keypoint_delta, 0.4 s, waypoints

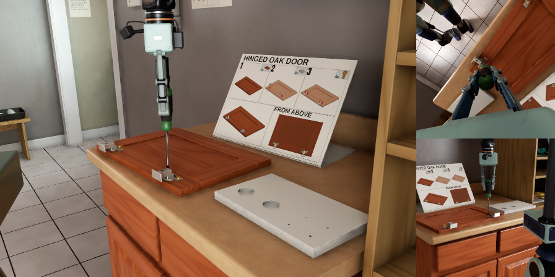R -108 186 896, 0 100 -4, -1 4 100, 31. Base. Camera 378, -1 29 96, 100 3 0

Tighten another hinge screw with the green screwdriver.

R501502499484501514516499492 B500500500
